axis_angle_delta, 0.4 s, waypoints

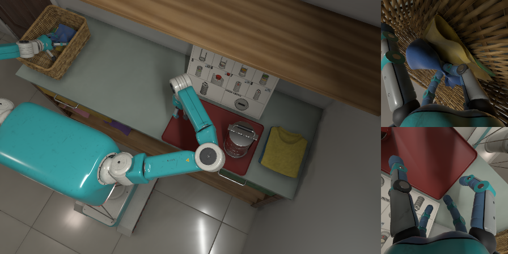R 403 -344 189, 1 0 -100, 19 98 0, 80, tips 0 -88 115, 44 0 123, 0 5 122, -45 0 123. L 549 470 54, 78 0 -62, -62 -14 -78, 2, tips 0 6 122, 96 0 109, 0 -9 123, -88 0 115. Base. Camera -44 -583 1330, 31 14 -94, 40 -92 0

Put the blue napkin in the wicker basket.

right position: 0.0 0.0 0.0; rotation: 0.01 -0.31 0.95 1.0; gripper: 8.0; thumb: 0.0 0.2 0.0; index: 0.1 0.0 0.1; ring: 0.0 0.0 0.0
left position: 0.0 0.0 0.0; rotation: -0.38 -0.92 -0.02 0.1; gripper: 1.7; thumb: 0.0 1.1 0.1; index: 0.0 0.0 0.0; middle: 0.0 -0.7 0.0; ring: -0.2 0.0 -0.1
base: 0.0 0.0 0.0
